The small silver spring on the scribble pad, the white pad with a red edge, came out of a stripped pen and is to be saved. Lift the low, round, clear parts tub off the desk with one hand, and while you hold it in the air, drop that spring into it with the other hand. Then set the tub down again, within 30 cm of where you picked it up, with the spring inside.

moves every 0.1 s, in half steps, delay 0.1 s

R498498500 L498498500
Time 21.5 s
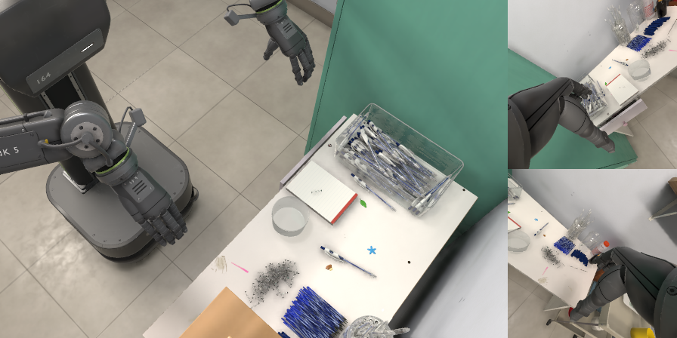C562 R459678322500600500574500433081t513490603i518589604m503590605r489590602l476588586e367628318 L515689411500600500426500567081t513510603i518411604m503410605r489410602l476412586e488651501

Lm500501500
Li498500500m500516499r500509501l500502501
Li497500500m500537488r500536496l502520506
Li496500500m501547468r502554473l505545497
R496500501 Li497500500m502536463r502545457l506552473
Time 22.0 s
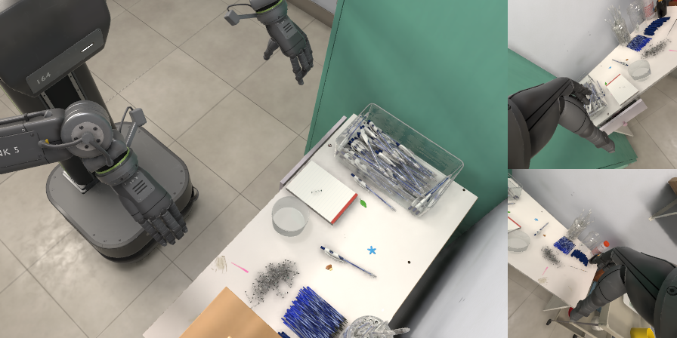C562 R459678322500600500574500433081t513490603i518589604m503590605r489590602l476588586e367628318 L515689411500600500425500567074t513510603i516411604m503437600r489433602l477424590e488651501

Lm501516473r502521461l504534460
Li499500500m501504488
Lm500502494l500500487
Lm500501496r500500498l501500498
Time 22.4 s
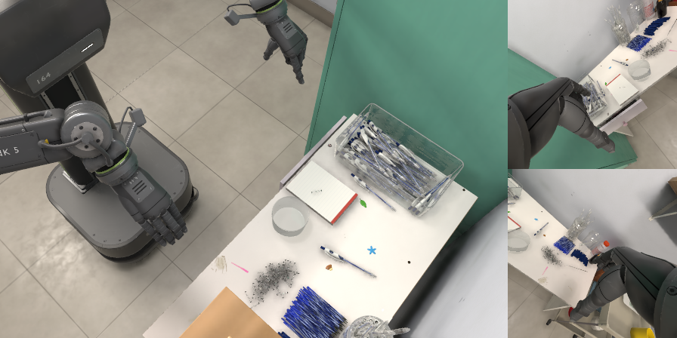C562 R459678322500600500574500433081t513490603i518589604m503590605r489590602l476588586e367628318 L515689411500600500425500567061t513511603i513411604m505463566r491467559l482468553e488651501

Rt500499500i500502500 Lm500500497r500500498l500500498
Rt500493497i500508496m500505498r500502499 Ll500499498
Rt499487492i500515491m500512493r500508496l500504497
Rt500483488i500518488m500514491r500515490l499508494 Lr500500499
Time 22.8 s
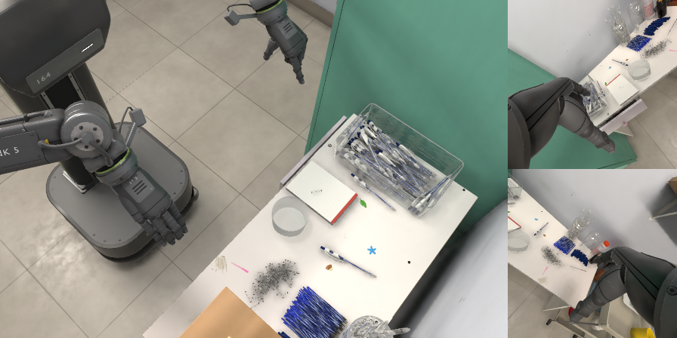C562 R459678322500600500574500433081t512486602i518592603m503592604r489591602l476588586e367628317 L515689411500600500426500567061t513511603i513411604m505463562r491467557l482467551e488651501

Rt499486489i500515489m500513490r500516489l498514487 Lr500499499
Rt499491492i500511490m500511491l498515486
Rt501496496i500508492r500508494
Rl499506493
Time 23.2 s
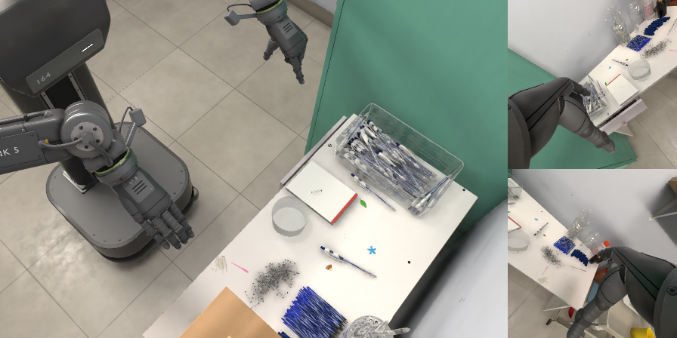C562 R459678322500600500574500433081t511470590i518609593m503608593r489608591l475601574e367628317 L515689411500600500426500567061t513511603i513411604m505463562r491466556l482467550e488651501

Rt501500500i500499500m500500501r500500499l500501499 Li500501500
R507506505502500498500t500501501i500496503m500500501r500498502l500499501 L501506494500502500500t500494501i500506501
R519518510505502493500t500507505i500492505m500498501 L506518483500506500500t500491500i500510498
R541536519510504487500t500502503i500498502m500497502 L514534468500512500500t500489496i500515490
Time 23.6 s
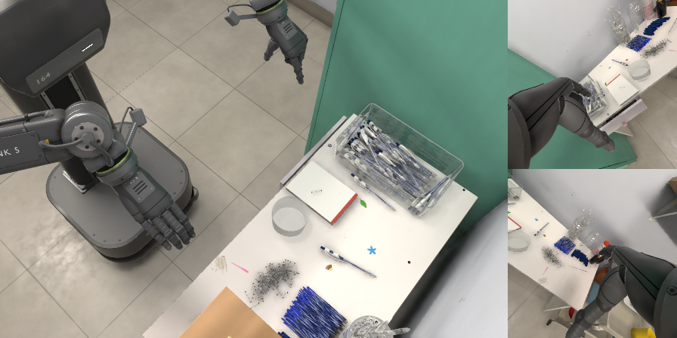C562 R459679322500600501574500433081t513470590i517608592m503610592r489609590l475603572e368628317 L515689410500600500426500567056t513508604i513415605m505463562r491466556l482467550e488651501

R560552526516506482500t500506504i500496502 L522550453500518498500t500487489i500513487
R575566532519508477500t500511507i500493503m500495502 L528564440500522498500t500488487i500510489
R583574535521510475500t500498499i500501499m500500501 L534574433500526498500t500489490i500509495
R586580537522510471500m500501500e567556505 L537580429500528500500t500491495i500503499
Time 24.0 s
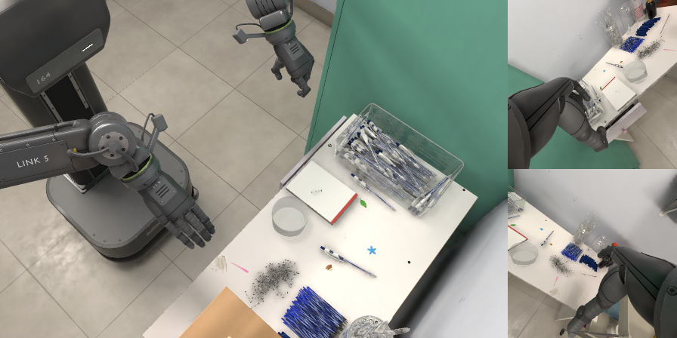C562 R470687326510599509572499431081t513479596i517601595m503606594r489608591l475603572e374633317 L519698402500600501433499574031t513491593i513432592m505463562r491466556l482467550e491651496

R586584537524510469500e568564507 L537582429498530500500t500497498i500504500
R586586537526512468500e564574508 L537582427498530498500t500498500i500501500
R585588535528512466500e562584510 L537582429498532498500t500495499i501507498m500500499r500500499l500500499
R585588533528512466500 L537584429498532498500t500499500i500501500m501500500r500501500l501500500
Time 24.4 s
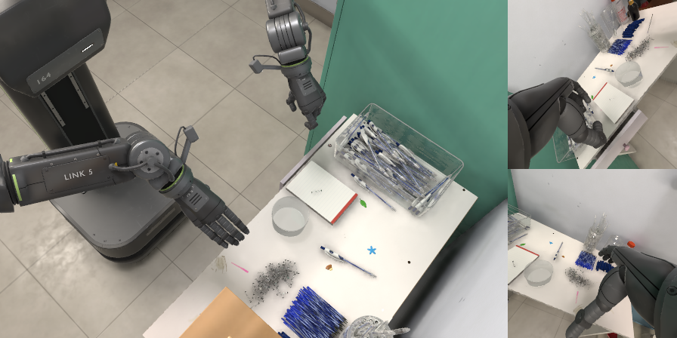C562 R485701333526594521567498426081t513472592i518607592m503607594r489608591l475603572e385643318 L526711390499600501446499584023t513486590i513437591m505463562r491466556l482467550e496653484

R583590531528512466500 L539584430498532498500t501497499i501505499m500500499r500500499
R581592530528512466500 L539584430497532496500t501489498i501510497m500500498r500500498l500500498
R576592526528512464500 L539584430497534496500t501500501i500498501m500500501r500499500l500501500
R570588523528512464500 L536582435498532498500m500500501r500500501l500500501
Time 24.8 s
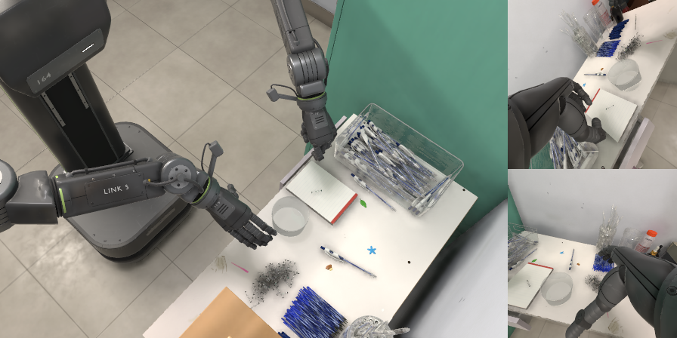C562 R500716338544584533562498421081t513472592i518607592m503607594r489608591l475603572e394658321 L533725379499600501463499593012t514478589i515445589m505463561r492466554l482467549e499659469

R563582520526512466500e532616540 L535576441498530498500t500506501l500500501
R550570516522512471500e526600541 L528566452498526498500
R538556511517510478500e517580538 L521552463498522498500
R521538507512506484500e514558528 L511534476
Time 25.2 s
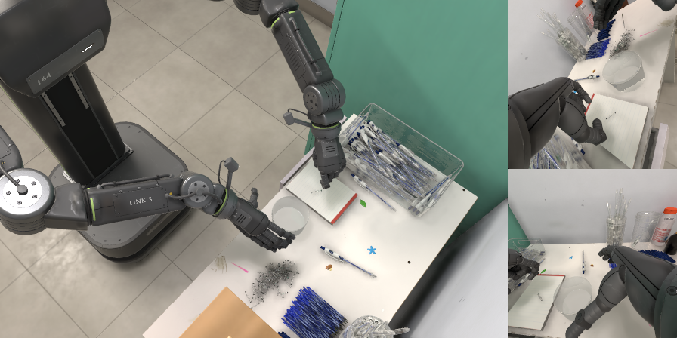C562 R511728342560569541557499418081t513472592i518607592m503607594r489608591l475603572e400676327 L539738369499600501479499598020t514483590i514438592m505463562r492466556l482467550e498671454

Re508534517 L504518487500508498500
hold
R498500500
hold
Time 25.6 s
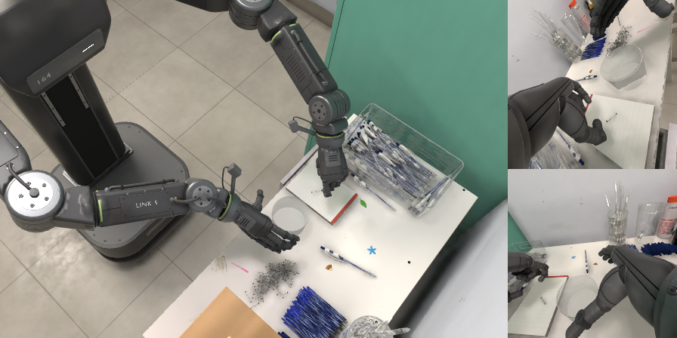C562 R513732342564565542555500417081t513472592i518607592m503607594r489608591l475603572e401683330 L540741367500600500484500599020t514483590i514438592m505463562r492466556l482467550e496676448

L496496501
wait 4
R496496501 L494496501
hold
L494496503
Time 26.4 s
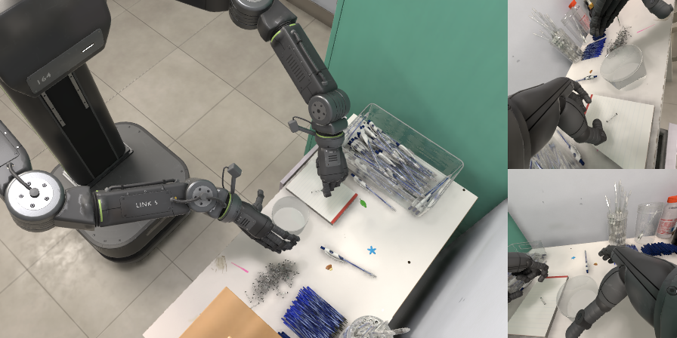C562 R513732342564565542555500417081t513472592i518607592m503607594r489608591l475603572e401684330 L540741367500600500484500599020t514483590i514438592m505463562r492466556l482467550e496676448

hold
hold
hold
R505512505t500503502i500497502m500497502r500496503l501499501 L496510501t500497500i500503500
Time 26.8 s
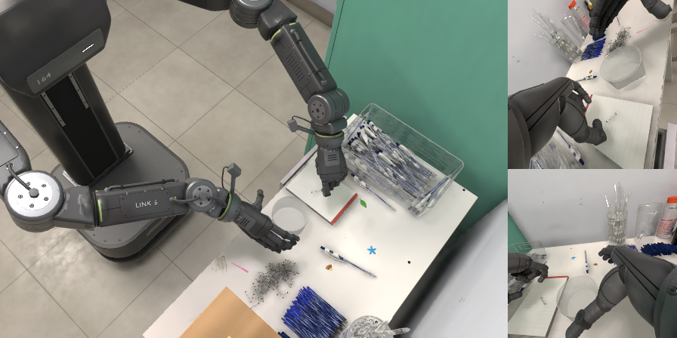C562 R513732342564565542555500417081t513472592i518607592m503607594r489608591l475603572e401683330 L540741367500600500484500599020t514483590i514438592m505463562r492466556l482467550e496676448

R513526510t500505504i500495504m500494504r500494504l501498503 L496524499500498500500t500495500i500505500
R524542517502502498500t500505503r500494504 L496538499i500505500
R529552522t500503502i500496503m500495503r500495503l501497503 L496546499500496500500i500505500
R527550521t500502501i500496503m500497502l501496504 L494546501i500504500
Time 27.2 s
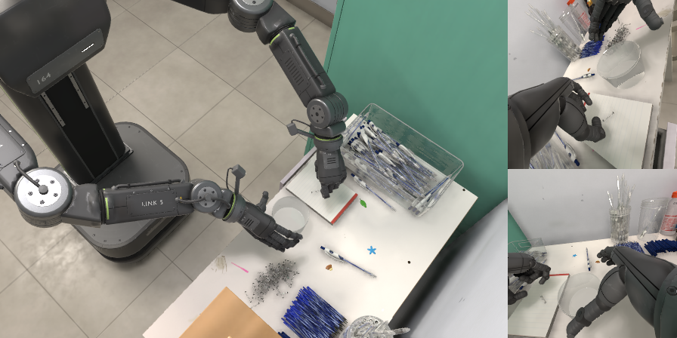C562 R516736344564564542555500416081t513476595i517602596m503602597r489602595l475601574e403686333 L540745367500600500484500599014t514479590i514442592m505463562r492466556l482467550e496678447

R521542519l501496504 L496538501t500499500
R516534516t500502501 L496530501t500498500i500502500
R514526512t500501500i500498501 L496522501t500500499i500503499
R507516507t500509504i500494502m500496501 L496514503500500498500t501494498i502507497m500500498r500500498l501500499
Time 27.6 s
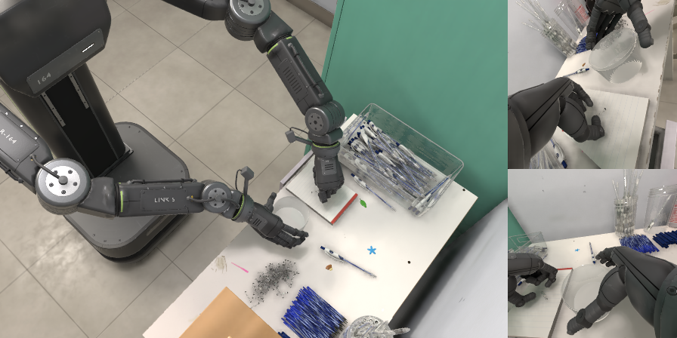C562 R520744347565564542555500416081t513478597i517599599m503600599r489600596l477597579e408692341 L540752367499600500482500598010t514477590i514446592m505463562r492466556l482467550e494682445

R503506504t500501501i500499500m500501500 Lt501500500i500501499m499500500r500500499l501500500
Rt501499500i500502499m500501500 L496500501t501495499i501503498m500500499r500500499l500500499
Rt500497499 Lt500501501i499496501m500500501r500500501l500500501
hold
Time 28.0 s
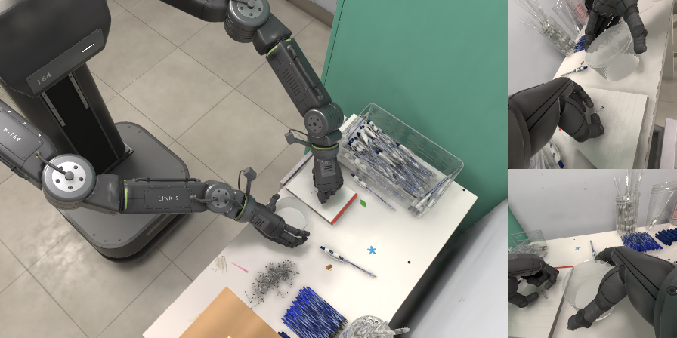C562 R522745348565564542554500416081t513480598i517598599m503600599r489600596l477597579e409693344 L540753367500600500482500598005t515474589i516449590m505463561r492466554l482467549e494683445

hold
Rt500504502i500495503m500495503r500496503l500495504 L496500501
L496504501
Rt500504502i500495503m500495503r500495503 L496506501
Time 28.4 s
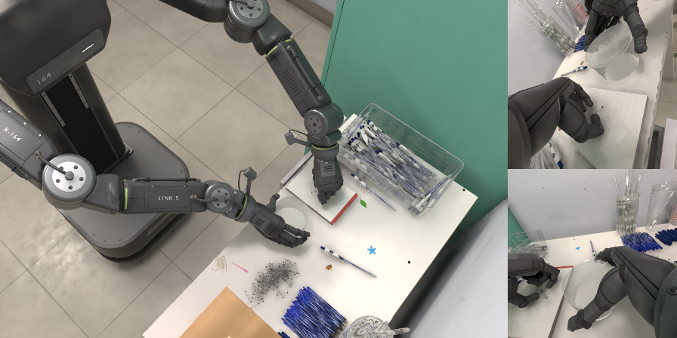C562 R522745348565564542554500416081t513482599i517597600m503598601r489599597l477594581e409693344 L540754367500600500482500598008t515475590i515446591m505463562r492466555l482467550e494683444

Ri500496503m500495503r500494503l500496503 L496508501
Rt500501501i500496503m500495503r500495503l500495503 L496508501
Rt500501501i500494503m500495502r500495503l500494504 L496510501
Rt500502501i500493502m500495501r500495502 L496498501i500500501
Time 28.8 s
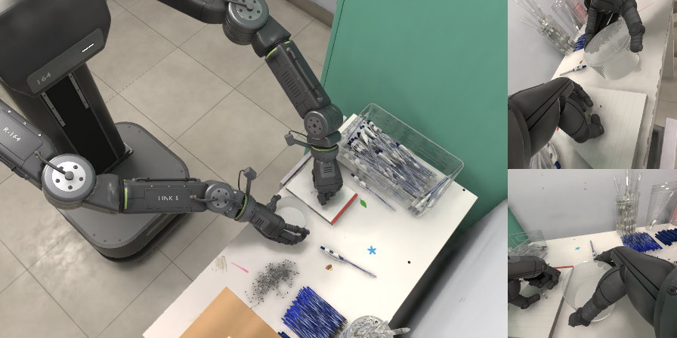C562 R521745348565564542554500416081t513484600i517592603m503591604r490592601l477589585e409693344 L540755367500600500482500598008t515475590i515446591m505463562r492466555l482467550e493684444

Rt500499500i500499501m500495501r500494501 Lt500500501
Rt500499499m500495500r500495500l500498501
Ri500503499m500495500r500496500l500497502 Li499499502
Rm500495500r500496500
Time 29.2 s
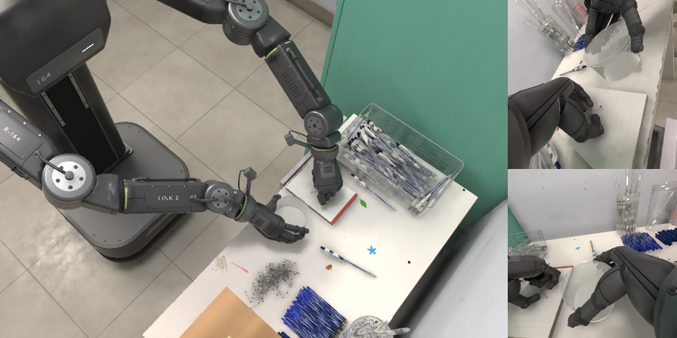C562 R521745348565564542554500416081t513483600i518590604m503585605r490585602l477585587e409693344 L540755367500600500482500598008t514475590i515447591m505463562r492466555l482467550e493685444

Rm500495500r500496500l500499500
Rm500495500r500496500l500496502 Lt500499500i500501501
Rm500495500r500496500l500495502 Lt500495500i500505501
Rt500504502i500498501m500499500r500499500l500501500 Li501505500
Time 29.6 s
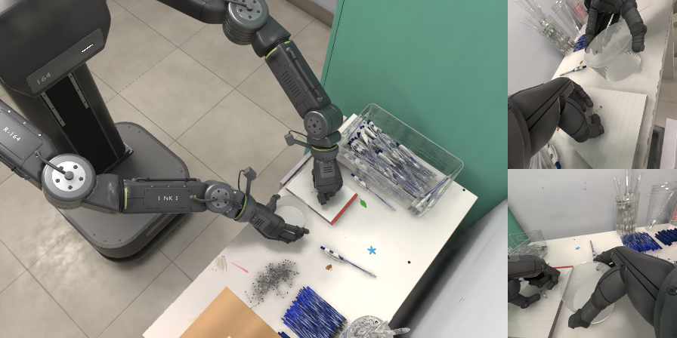C562 R521745348565564542554500416081t513483599i518591603m503581605r490581602l477580590e409693344 L540754367500600500482500598007t515475591i515447592m505463562r492466555l482467550e493684444

Rt500509503i500495501l500502499 L496498503i501505500
Rt500513504i500493502m500498500 Lt500498500i501505500
Rt499510503m500495501 Lt500498500i500505500
Rt499508503i500495502m500491500r500497500l500498501 Lt500497500i500505500
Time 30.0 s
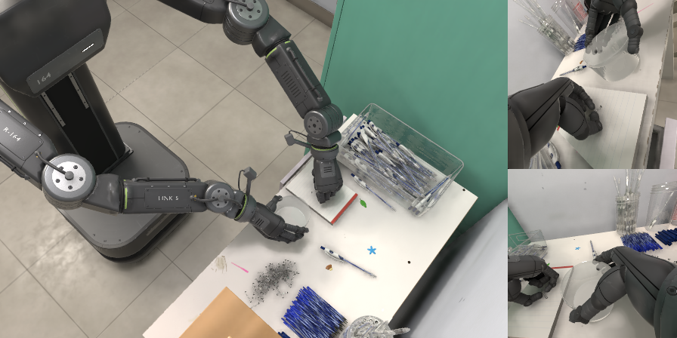C562 R522745348565564542554500416081t513489602i518587604m503583605r490581602l477581589e409693344 L540755367500600500482500598000t515470591i516454592m505463562r492466555l482467550e493684444

Rm500490500 L496500501t500496500
Ri500493502 Lt500496500i500500501
Rm500491500r500496500 Lt500498499i500502499l500500499
L498500500t501497497i501504497m500500498r500500498l500500498
Li501505497m500500497l501500498
